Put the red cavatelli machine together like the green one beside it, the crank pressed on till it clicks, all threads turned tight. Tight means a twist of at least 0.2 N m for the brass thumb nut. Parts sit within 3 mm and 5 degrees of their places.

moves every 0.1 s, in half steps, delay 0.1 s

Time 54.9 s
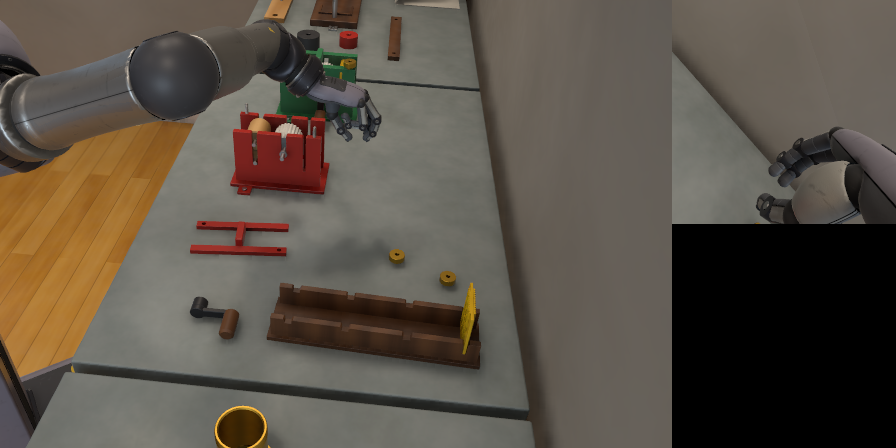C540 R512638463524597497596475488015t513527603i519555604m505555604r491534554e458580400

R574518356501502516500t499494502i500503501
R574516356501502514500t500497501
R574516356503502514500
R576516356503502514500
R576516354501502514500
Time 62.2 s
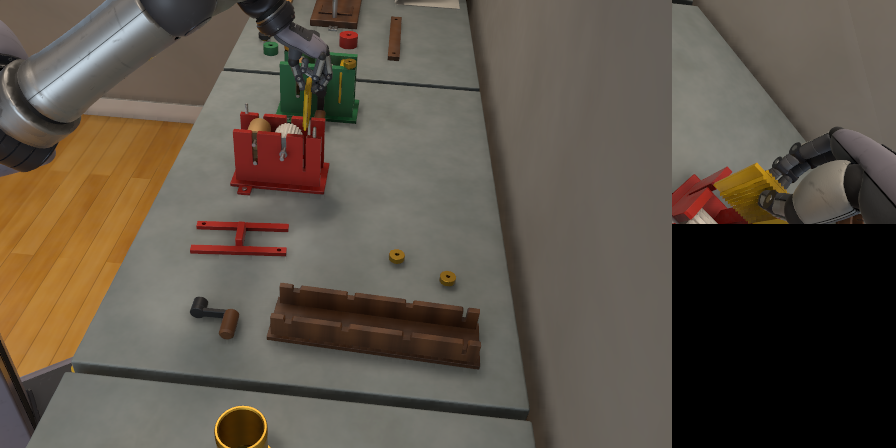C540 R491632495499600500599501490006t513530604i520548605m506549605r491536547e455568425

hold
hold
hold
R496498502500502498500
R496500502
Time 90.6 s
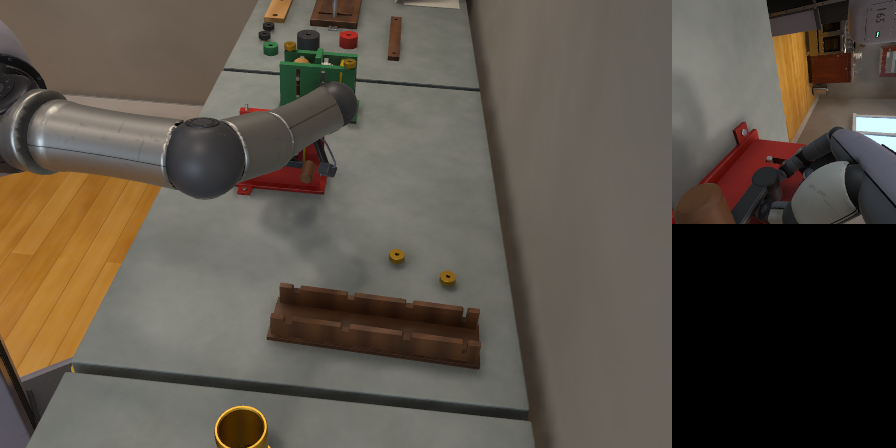C540 R479658481505584554401499510012t513521605i513553606m505538553r491536547e464604397

R497468478t500493500i500509500m500500502r500499502
R506450468498508500500t500492500i500510500m500499506r500499504
R520446463494520500500t500495500m500499507r500500505
R546464456486542503500t500499500m500499506r500499505
R573490452478564507500i499501500m500500504r500499505
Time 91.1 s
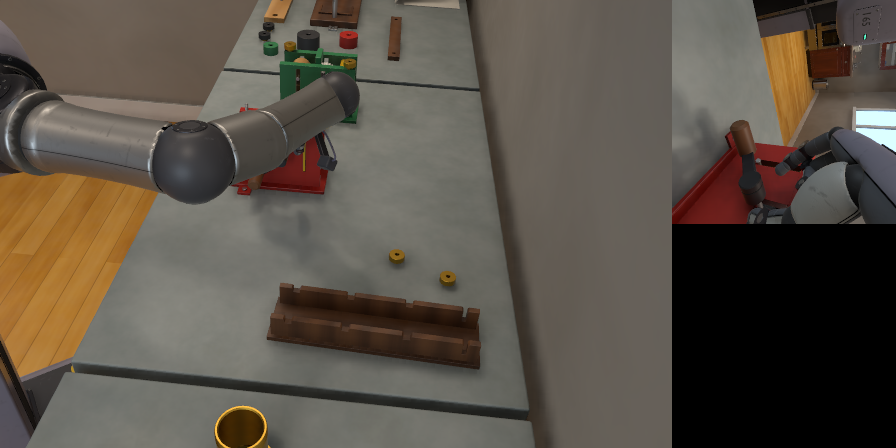C540 R481651476508585552401500517024t512514605i513563606m505537558r491535551e462602392

R591512443473580511500m500500503
R595524437473586513500
R596528431475588515500r500500501
R592528427477590519500
R588526424481590521500
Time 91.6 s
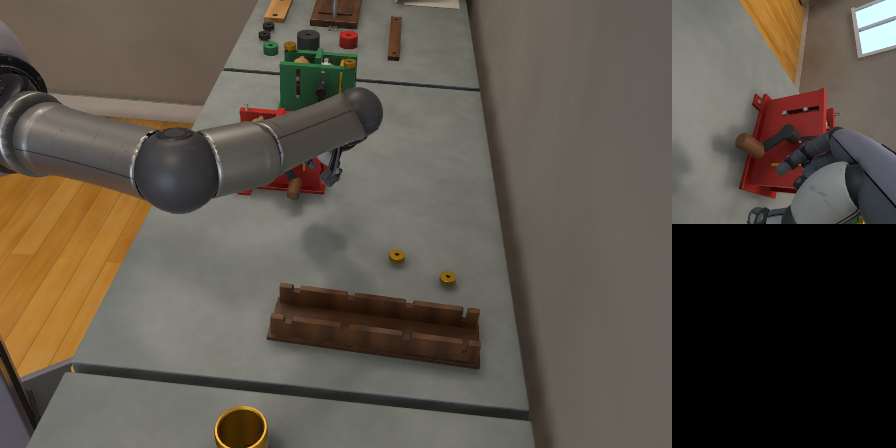C540 R500654463523594527425499566023t513515605i512564606m505536562r492534555e459601387

R584526422483590523500
R582524422487590525500
R580522422489590527500
R576522422492590530500e500510498
R572518426497586528500
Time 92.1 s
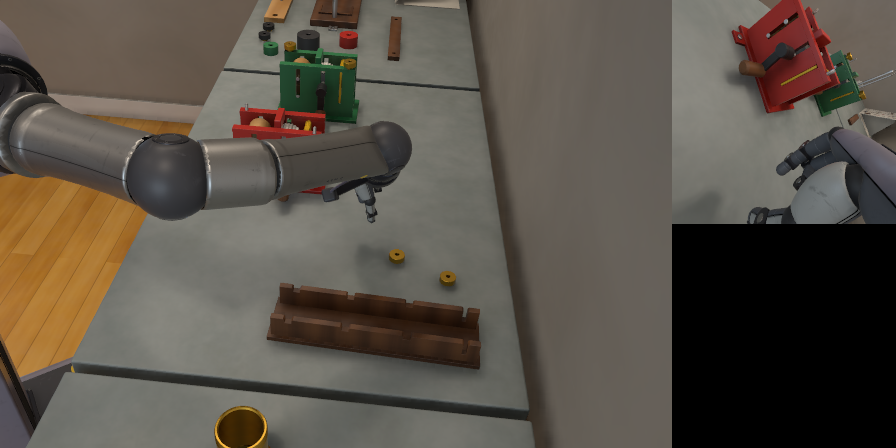C540 R517660446515599504479500598023t513515605i512564606m505536562r492534555e457601384

R563514435499576524500
R549510448501560518500
R530506467501538512500
R515502485
R504500494500508502500
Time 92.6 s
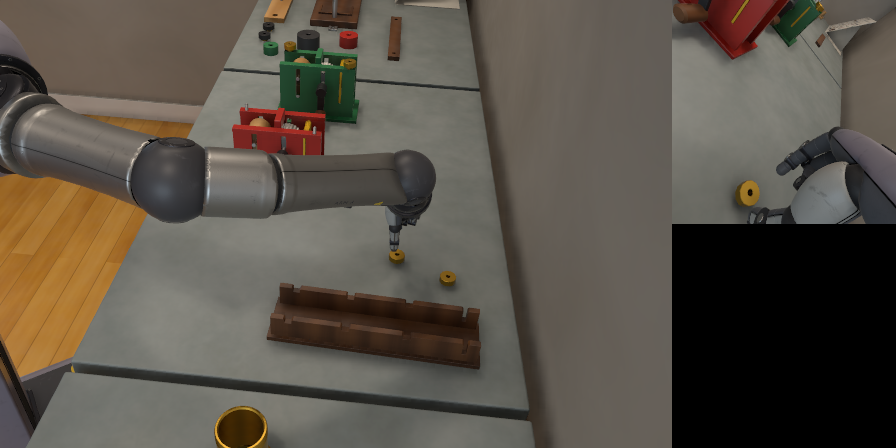C540 R528663435500600500523500597023t513515605i512564606m505536562r492534555e458603385

R500498500
hold
hold
hold
hold
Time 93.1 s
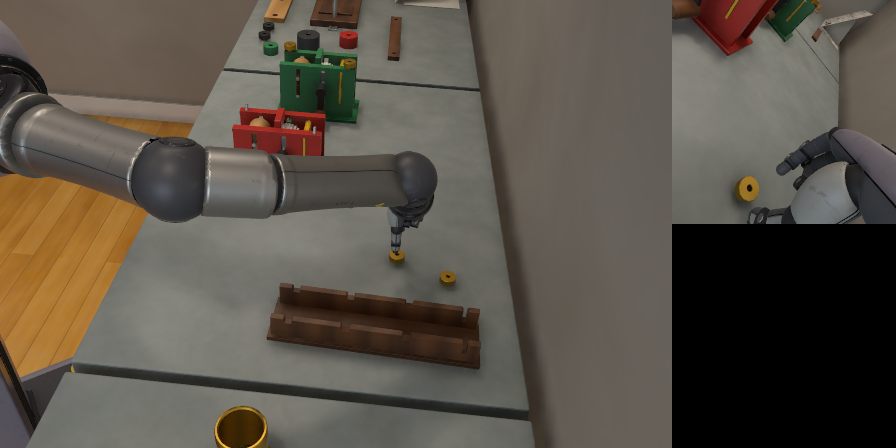C540 R528663435500600500525500597023t513515605i512564606m505536562r492534555e458603385

hold
hold
hold
hold
hold
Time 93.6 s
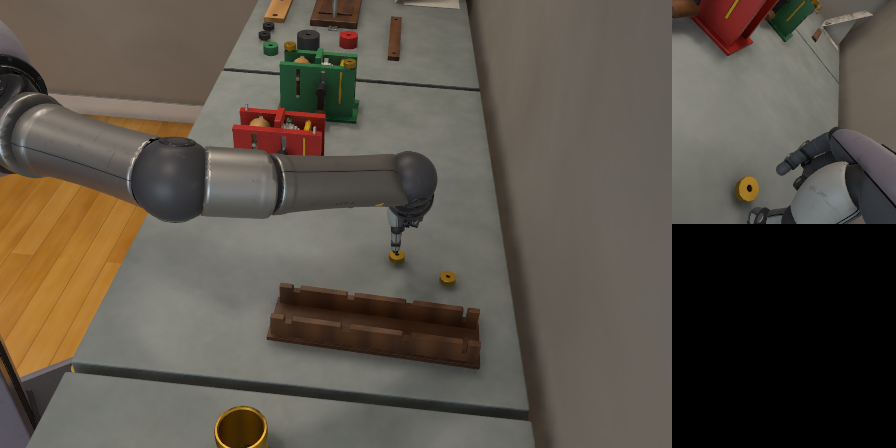C540 R528663435500600500525500597023t513515605i512564606m505536562r492534555e458603385

hold
hold
R499516512
R503536520
R503548522
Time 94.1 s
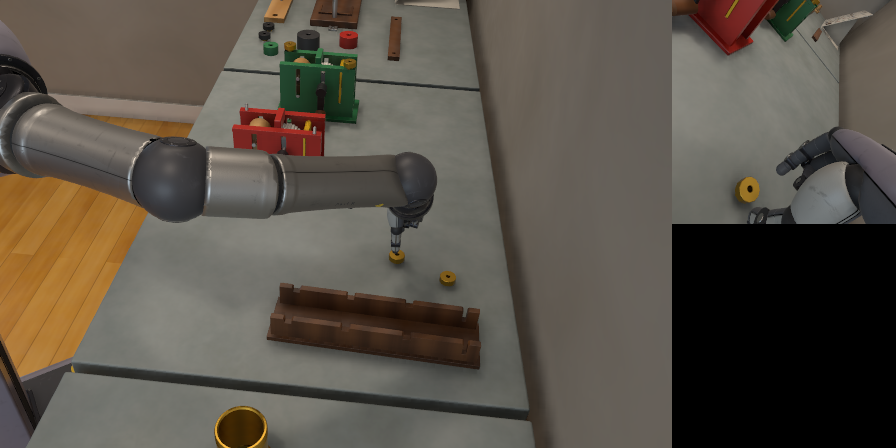C540 R528664435500600500525500597023t513515605i512564606m505536562r492534555e458603386

R503552516
R501548510
R498544504
R498528502
hold
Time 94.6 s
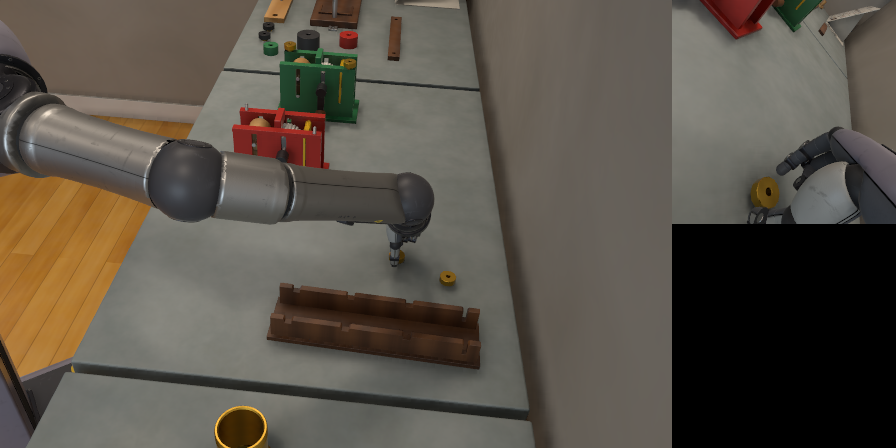C540 R529674438500600500525500597023t513515605i512564606m505536562r492534555e461606389

R498504502
hold
hold
hold
Rt500505500i500494500
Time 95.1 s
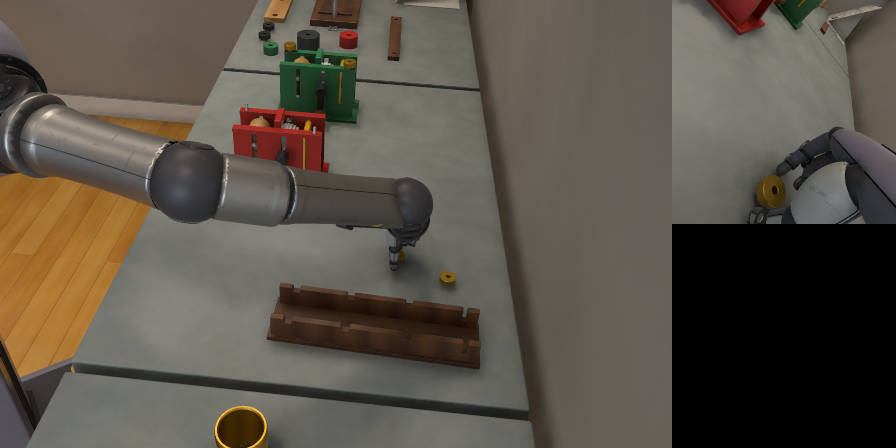C540 R529676438500600500525500597023t513515605i512564606m505536562r492534555e461607390

hold
Rt500505500i500494500
Rt500505500i500493500
Rt500504500i501493500
Rt500505500i501493500
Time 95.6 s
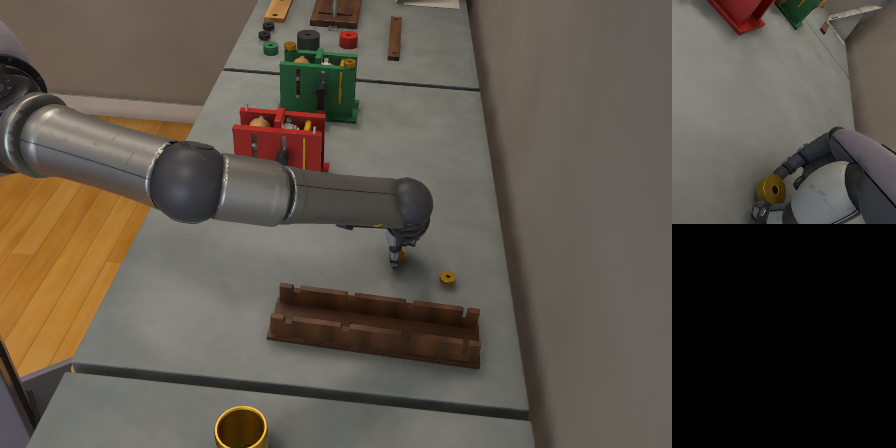C540 R529676438500600500525500597014t513520605i512556606m505536562r492534555e461607390

Rt500503499i501495499
Rt501509498i501491497m500500498r500500499
Rt501515496i502486495m500500497r500500497
Rt501516496i502486495
R498484502t501517495i502485495m500500497
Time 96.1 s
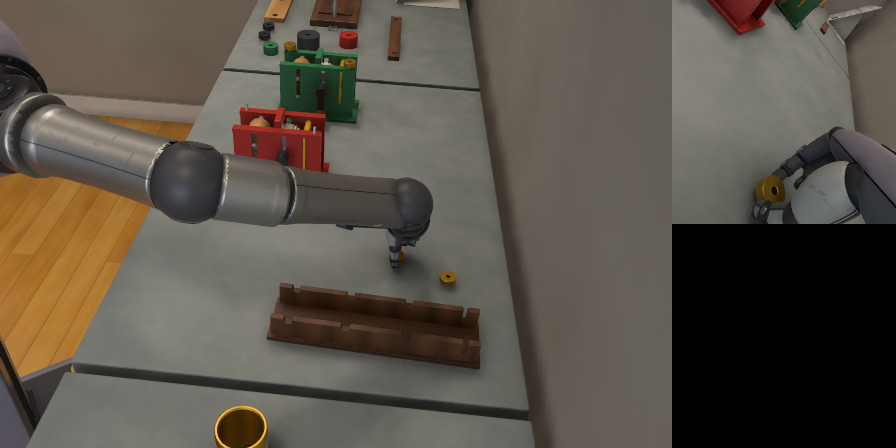C540 R529676438500600500525500597012t513521605i513553606m505537560r492534553e461607390

R496462504m500500497r500500498
R485438519500504498500r500500498
R466422544500510498500t501516496m500500497r500500498
R446414573500514500500
R433412593500518500500m500500498r500501498e479460477
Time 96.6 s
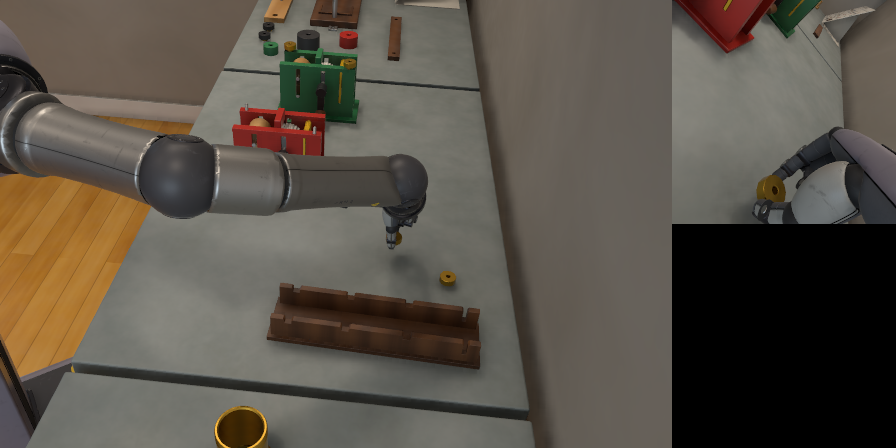C540 R526666442500600500528500596011t513521605i513554606m506537556r492534550e459603387

R424416606500520500500m500500498e483456487
R418418612502522500500e488448501
R416418616502522500500t502516496m500501498r500501498e491436516
R412418618502524500500e494426532
R412422618502524500500e496420546
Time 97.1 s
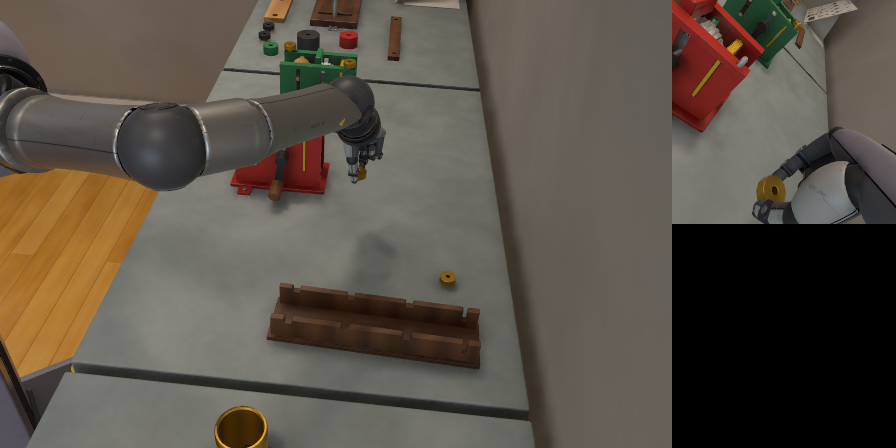C540 R511650464500600500541500591011t513521605i513554606m506537553r492535548e456593386

R412428616502524500500e495416558
R423450602502522500500e495424562
R438480579500516500500e497444558
R459502552500510502500
hold
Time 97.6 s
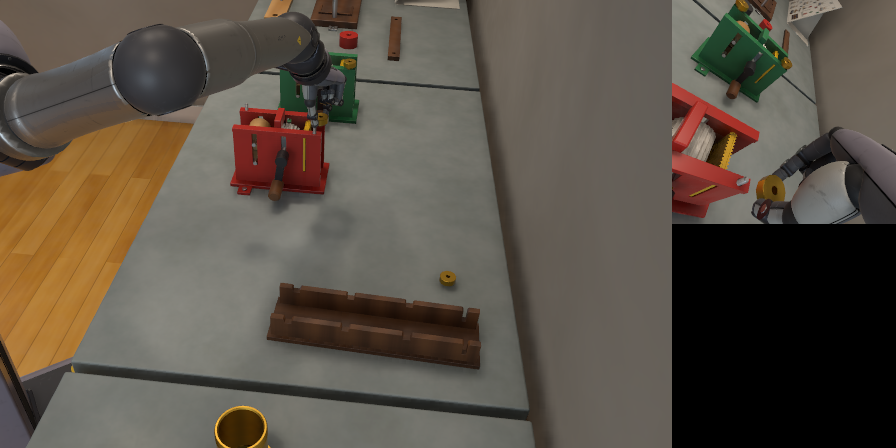C540 R496639484501600500554500584012t513521605i513554606m506538553r492536547e455577397

R489504511
R494500504502502500500
hold
hold
hold
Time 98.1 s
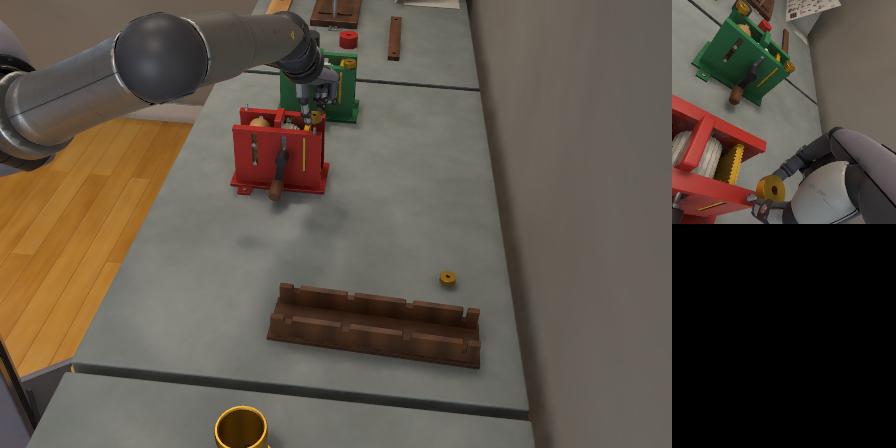C540 R494640486500600501555499583012t513521605i513554606m506538553r492536547e455575399

hold
hold
hold
hold
hold
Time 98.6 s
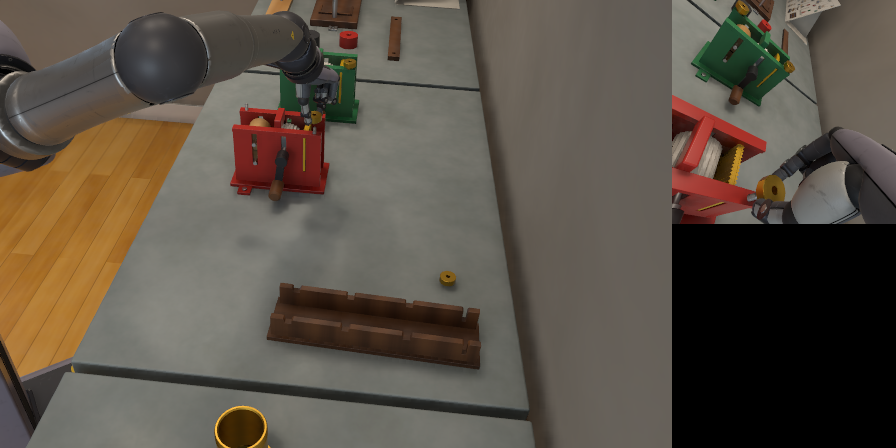C540 R494640486500600501556499583012t513521605i513554606m506538553r492536547e455575399

hold
hold
hold
R500504502498500500500
R500508502
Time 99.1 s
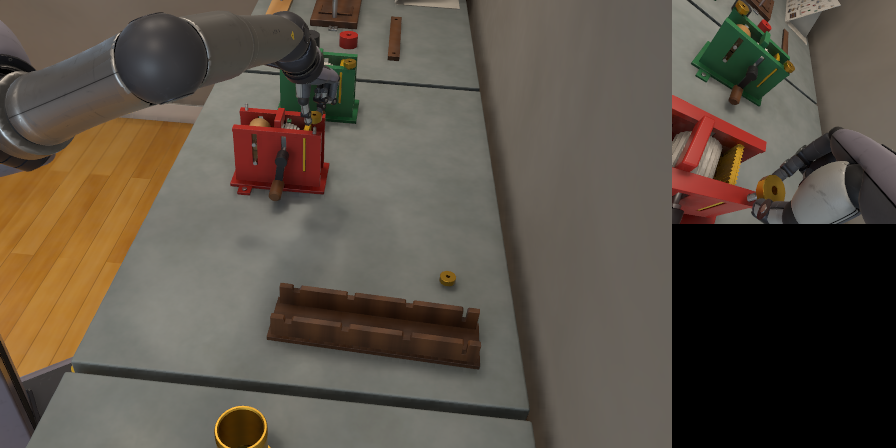C540 R494640486500600501556499583012t513521605i513554606m506538553r492536547e455575399

R500512502
R498512502
R498512500
R498512500
R498512502
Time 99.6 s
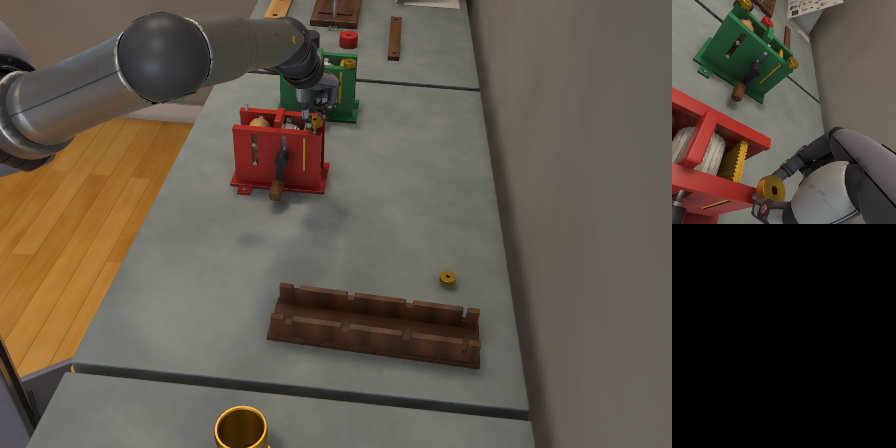C540 R494643486500600500556500583012t513521605i513554606m506538553r492536547e455575400

R498512502
hold
Rt500516495
hold
hold
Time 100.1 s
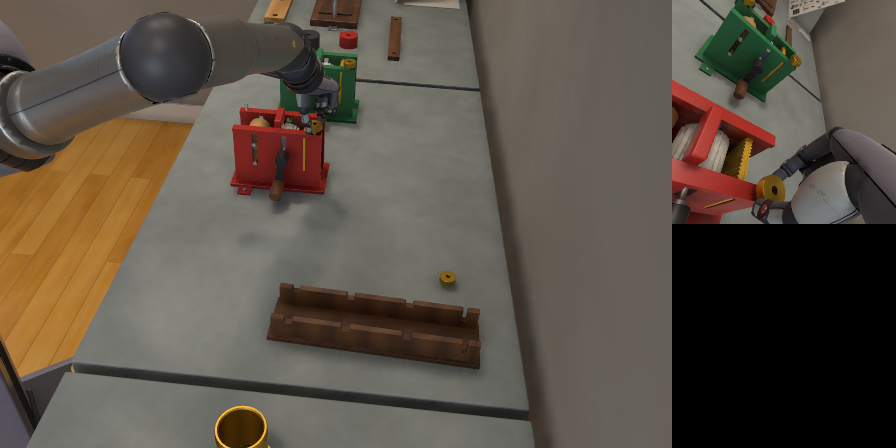C540 R494645486500600500556500583012t513521605i513554606m506538553r492536547e456576401

hold
hold
hold
hold
hold
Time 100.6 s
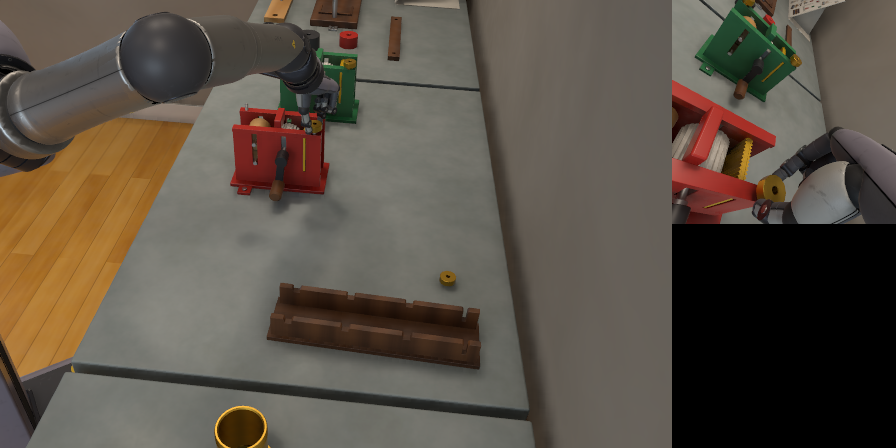C540 R494645486500600500556500583012t513521604i513554606m506538553r492536547e456576401

hold
Rt500515496i502486495
Rt500507498i501493498
Rt500499500i500501500
Rt500498500i500502500
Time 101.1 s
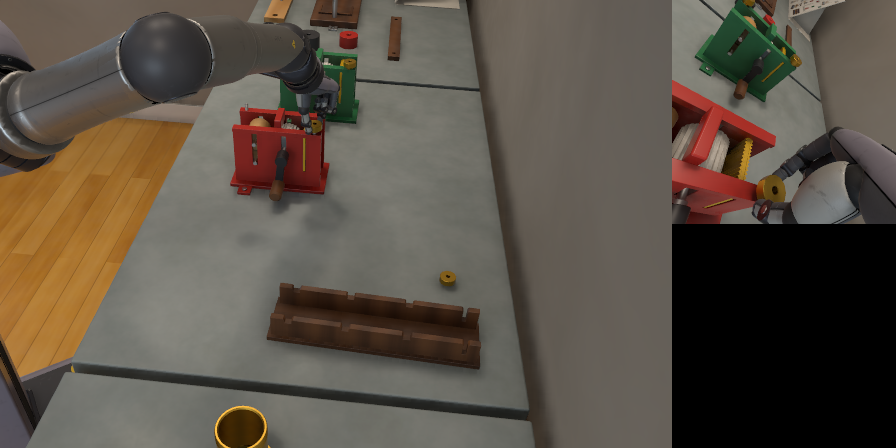C540 R494645486500600500556500583012t513521604i513554606m506538553r492536547e456576401

Rt500497500i500503500
Rt500497500i500503500
Rt500497500i500503500
Rt500499500i500504500m500499503r500499503
Rt500501500m500499506r500498505
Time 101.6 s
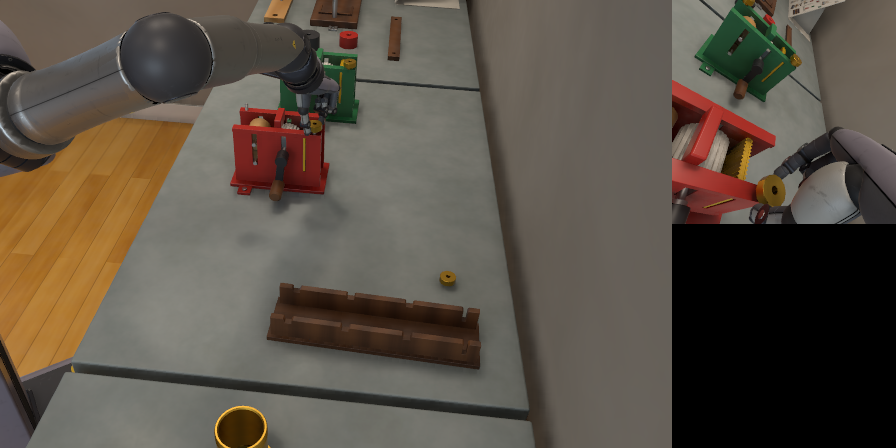C540 R494645486500600500556500583018t513517604i513558606m506538553r492536547e456576401

R508500494i500501500m500499507r500498505
R523500483r500499505
R533500486m500500504r500500504
R536498502
R505498528
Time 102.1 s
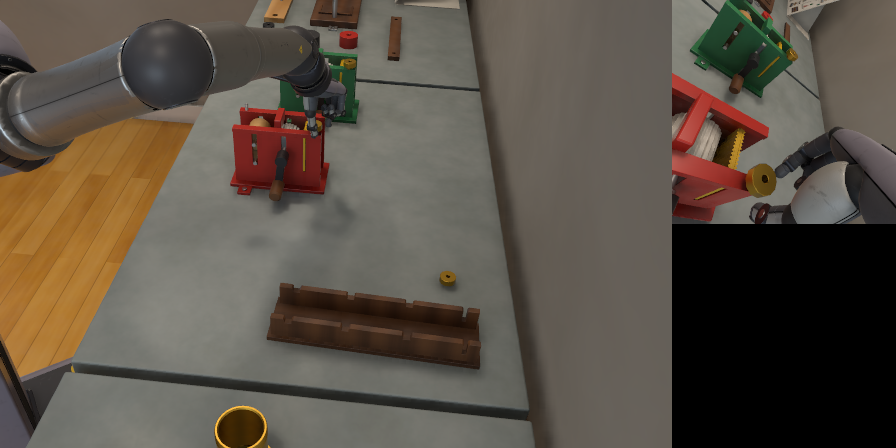C540 R498645484500600500556500583018t513518604i513560606m506536561r492534554e456577400

R457498554e500476544
R428498538e489468525
R420498500e479474485
R460498462t509509500e480496451
R523500435e491524437
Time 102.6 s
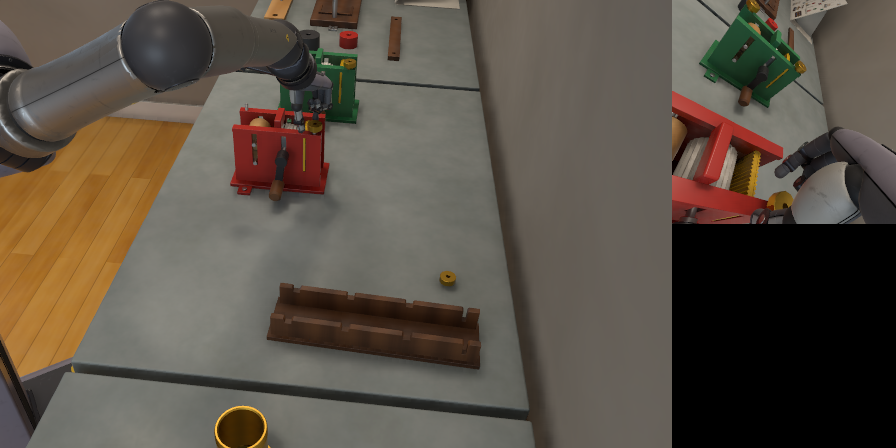C540 R490645489500600500555500583019t512516605i513560606m506536562r492534555e456573404

R569500451t501501500e508534468
R586500499498500500500e523528519
R540500544t499499500i499493499e521502555
R464498580i500498499e506468574
R415498558e486454543
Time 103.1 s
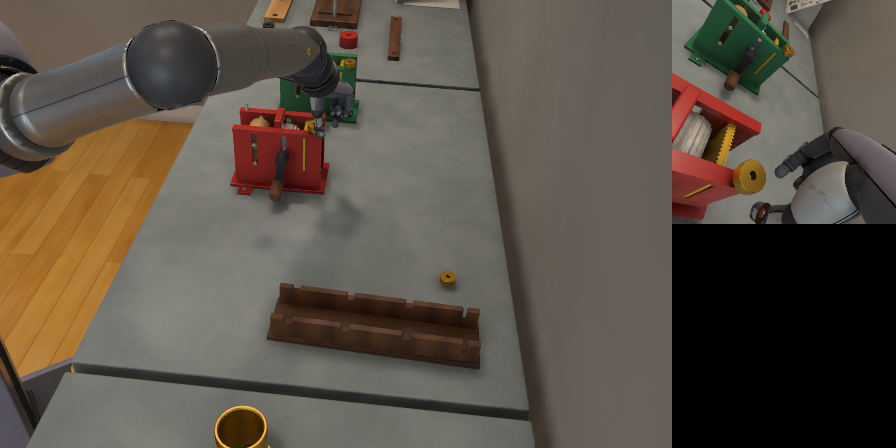C540 R500645486500600499555500583017t513518604i512560605m506536562r492534555e457577401

R402498501t504502500e471462488
R448496453t514510501i500501500e473492443
R528498419t506506500e488530421
R581500442t501502500e510542456
R594502497t499500500e527532517
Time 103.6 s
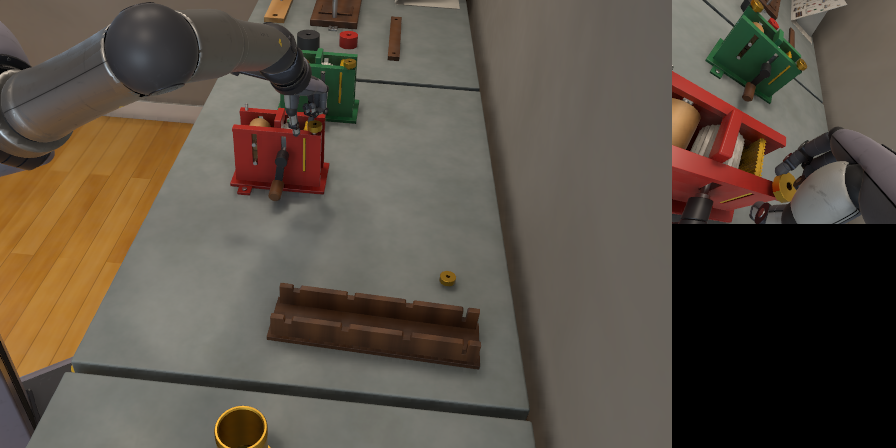C540 R491644484501600500555499584020t514519604i514567606m506536562r492534555e453573399

R543504548i499491500e525502561
R463500586i500497500e506466580
R413498564i500499500e483450549
R402498503e468456492
R448496451t514509501e473488445
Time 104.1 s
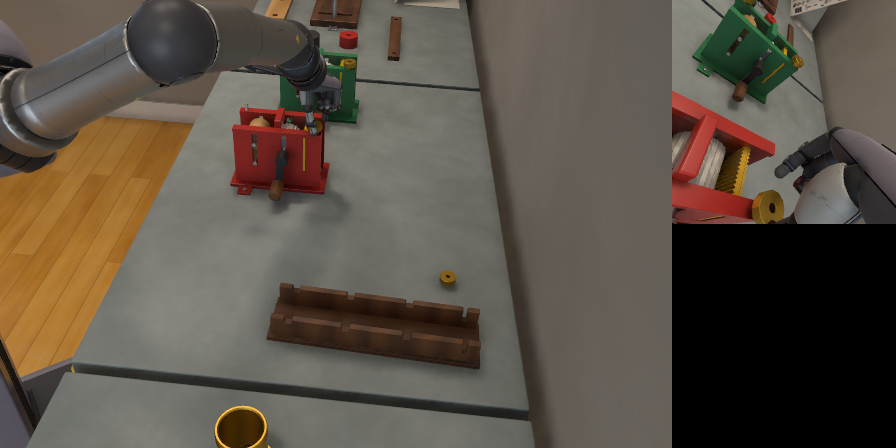C540 R493645490500600499555501583025t504510604i513560605m506536562r492534555e456573407

R528498417e490530419
R581500440t501502500
R594502497t499500500
R543504548i499491499
R463500586
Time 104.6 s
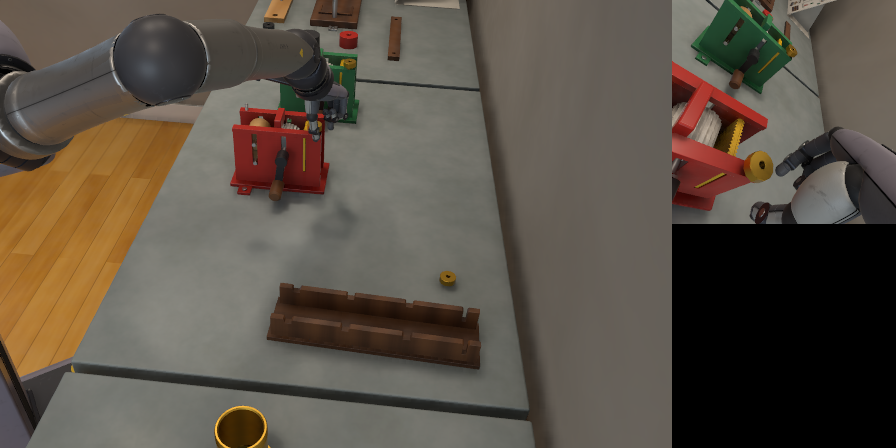C540 R500645482500600500555500583017t513519605i513561605m506536562r492534555e455575399

R413498564i500499500e481448553
R402498503e466454494
R450496451t514510500e473488445
R530498417t506506500e492530417
R581500442t501502500e515548451
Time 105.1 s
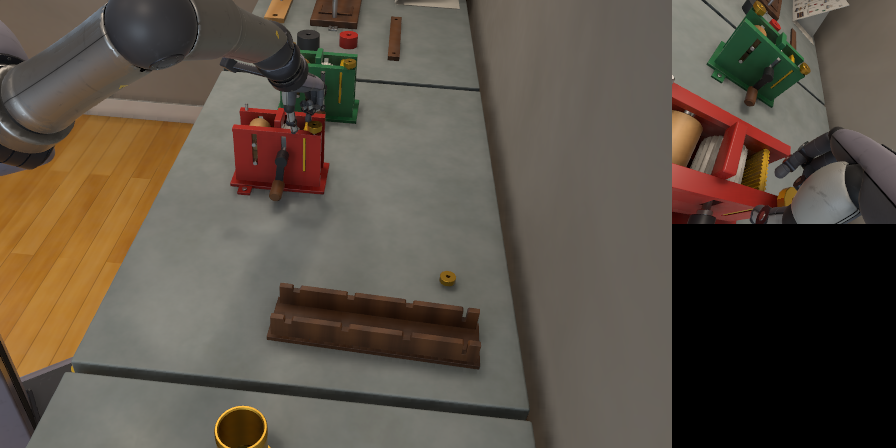C540 R489645486501600499555500583017t513518604i513560605m506536562r492534555e452568405

R592502497t499500500i499499500e531540512
R541504548i499491499e525508557
R463500586i500498500e502466582
R413498564e477446555
R402496503e462448500
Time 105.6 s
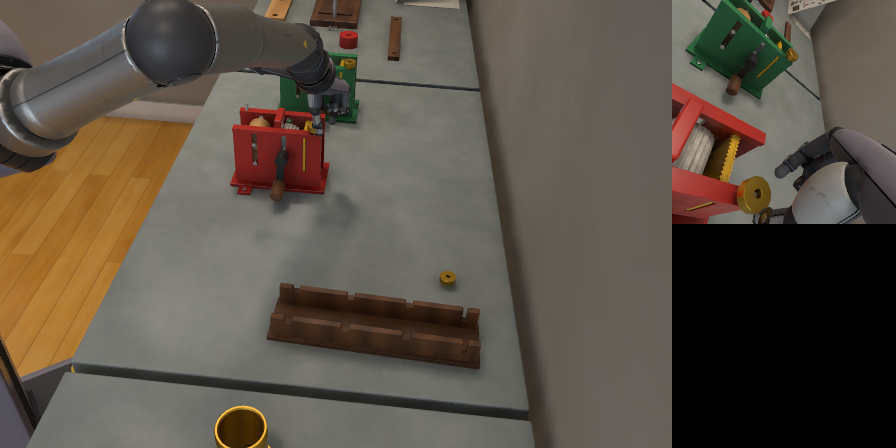C540 R497646489500600499555501583021t503514604i513560605m506536562r492534555e456573406

R450496451t514510501e471482448
R530498417t506506500e494530418
R581502440t501502500
R592504497t499500500
R541504548i499491499
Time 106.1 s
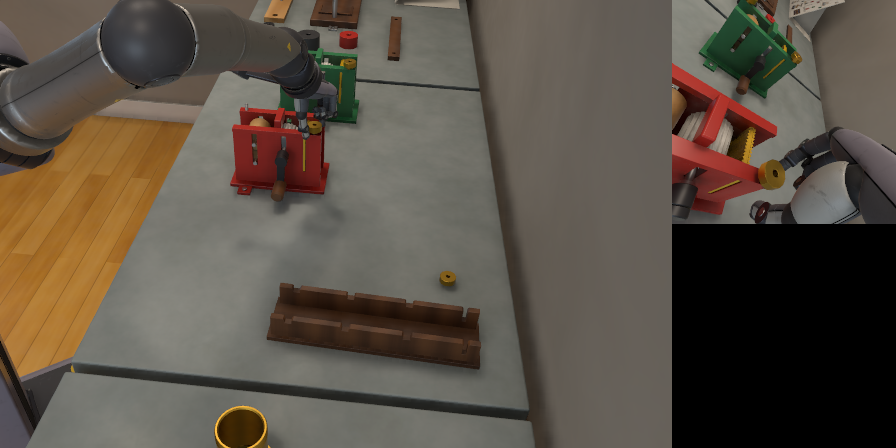C540 R496645481500600500555500583019t514519604i513564606m506536562r492534555e453571400

R463498586i500498499
R413498564e475444559
R402496503e460446502
R448496451t514510501e471482448
R528498417t506506500e496532416
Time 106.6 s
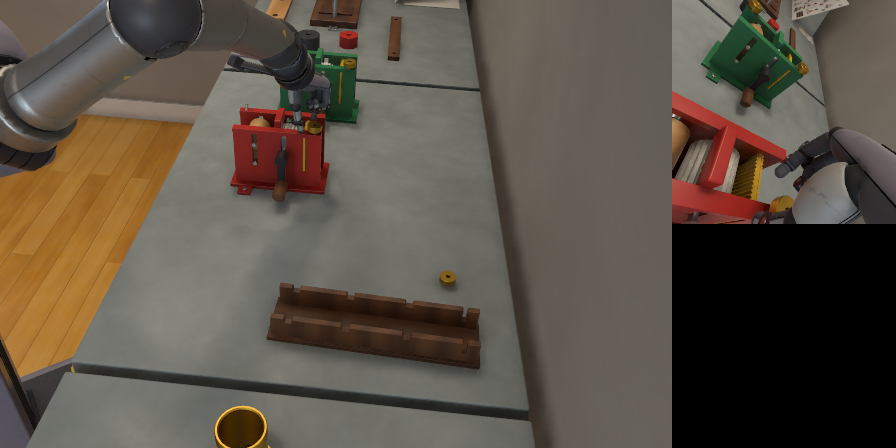C540 R489645489501600499555500583020t510516605i513560605m506536562r492534555e452567409

R581502440t501502500
R594504497t499500500i499499500
R543504548i499491500
R463498586
R413496564i500499500e473442561
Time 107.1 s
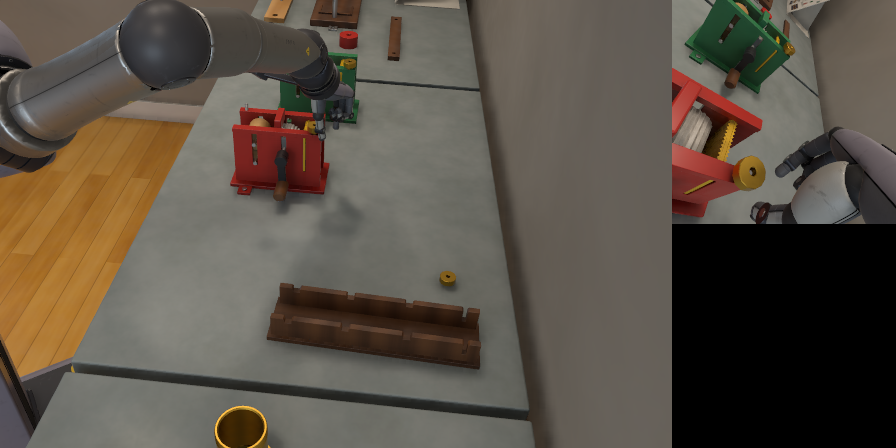C540 R500646485500600500555500583017t513519605i513560605m506536562r492534555e455573404

R402496503e456442508
R456494464t514509501e474482461
R547498444t506506500e511536440
R589502451t501502500e531560448
R574504468t499500500e526548469
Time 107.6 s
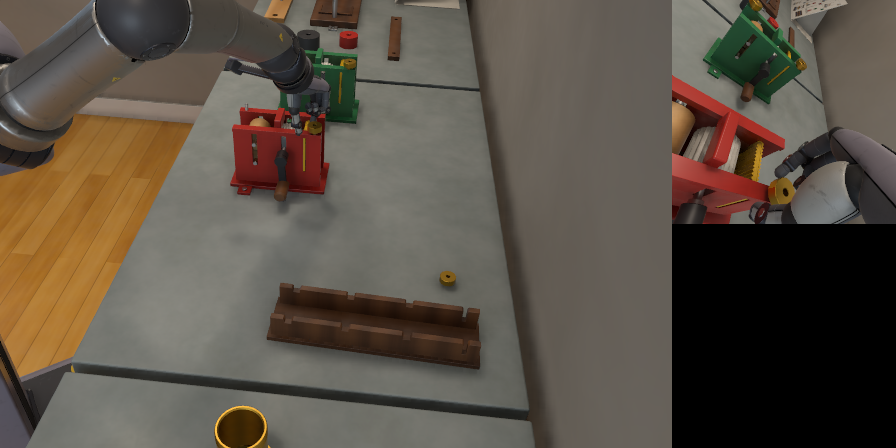C540 R493645485501600500555500583017t514519605i513561605m506536562r492534555e451566406

Re513524487
hold
hold
hold
R500500500
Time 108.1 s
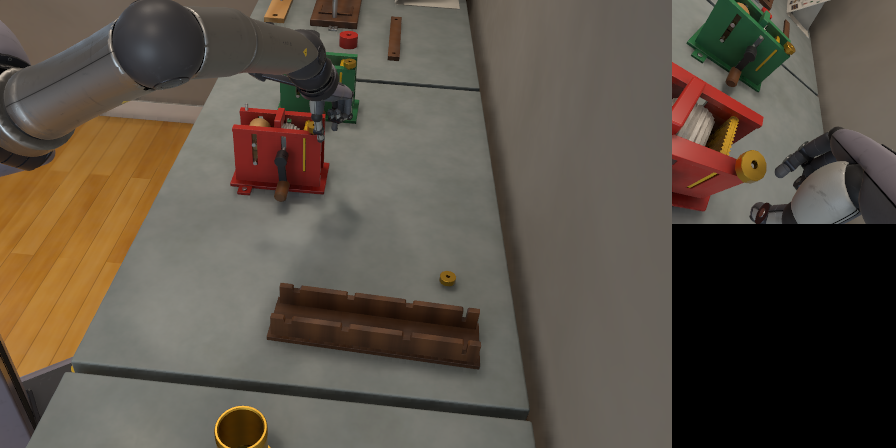C540 R500645482500600499555500583017t513518605i513560605m506536562r492534555e454572402

hold
hold
hold
hold
hold
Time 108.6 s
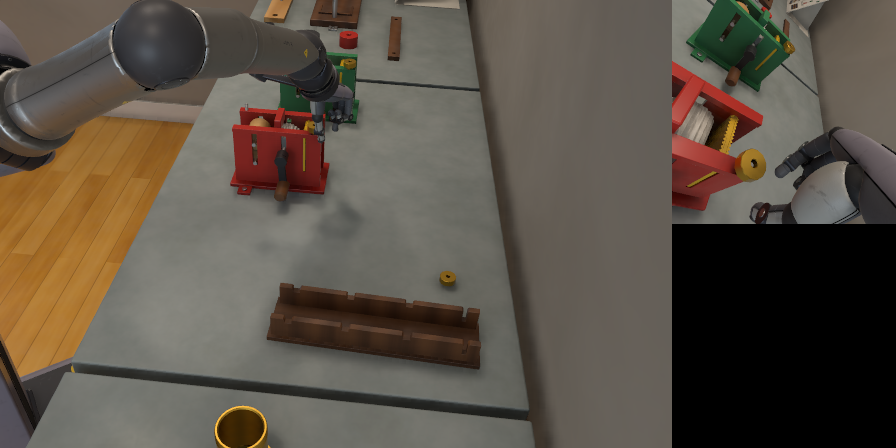C540 R500646482500600499555500583017t513518605i513560605m506536562r492534555e454572402

hold
hold
hold
hold
hold
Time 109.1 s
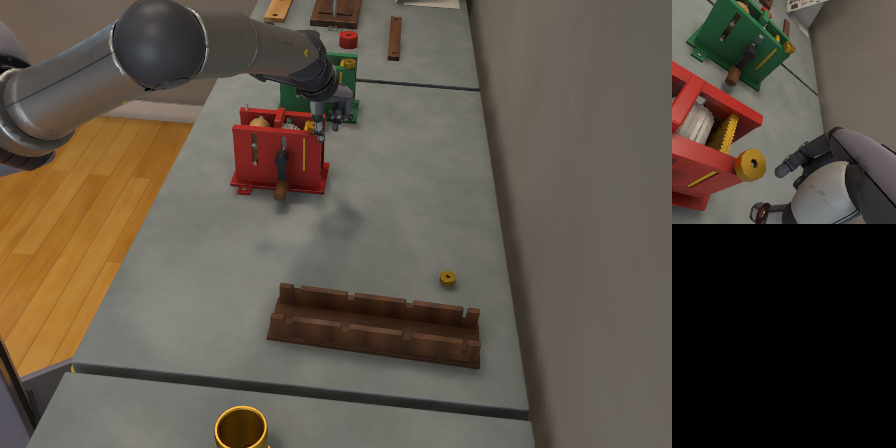C540 R500646482500600499555500583017t513518605i513560605m506536562r492534555e454572402

hold
R509498516
R510498537
R471498563
R422498572
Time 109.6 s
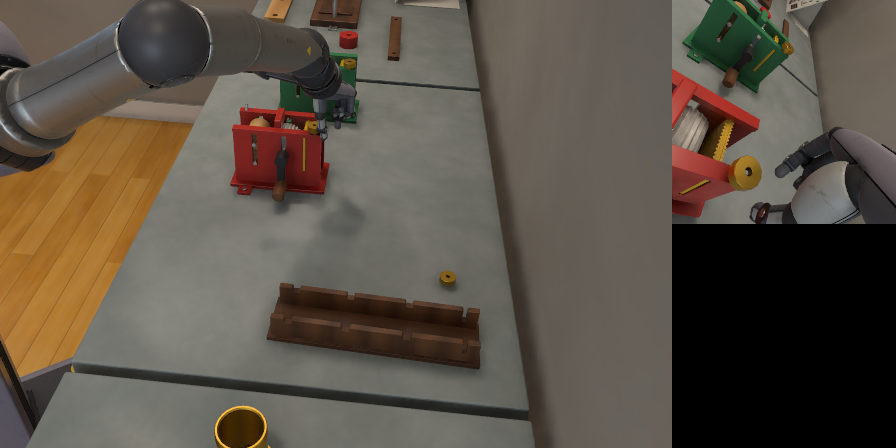C540 R501645485500600499555500583017t513518605i513560605m506536562r492534555e455573404

R400498531e458436536
R409496479t510503500e455452484
R479494437t514511500e481500433
R554500421t504504500e512548415
R592504461t500501500e536560460
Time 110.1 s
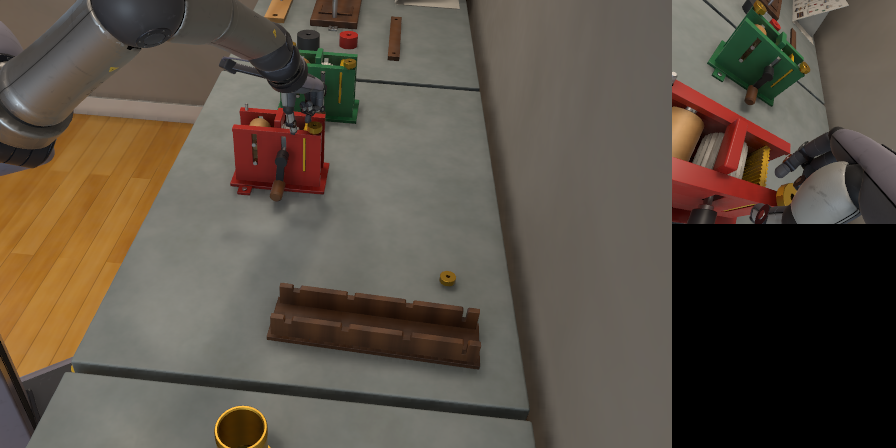C540 R489645485501600499555500583017t514519604i513560605m506536562r492534555e449564408

R585506515e539544520
R512502567e516496567
R437498585e486454585
R404496541e460436546
R411496481
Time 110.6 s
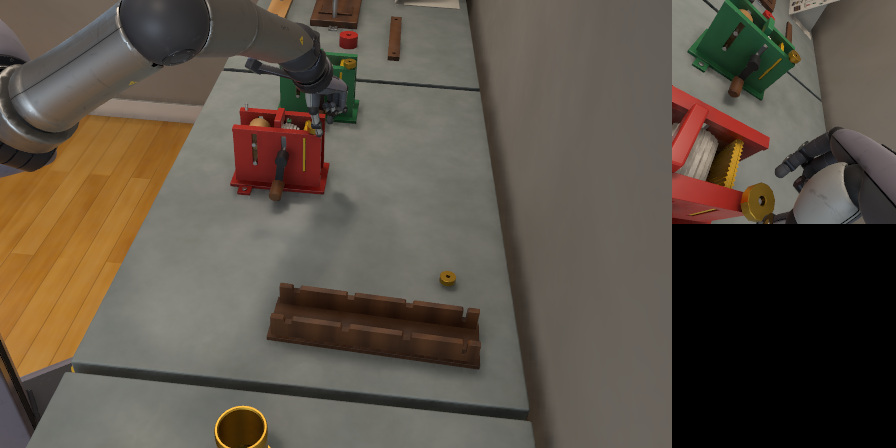C540 R496646489500600498555501583025t501511603i513560605m506536562r492534555e454569410

R481496437t512511500
R554500419t504504500
R590502461t501501500
R583504514t499499500
R512502567i500494499
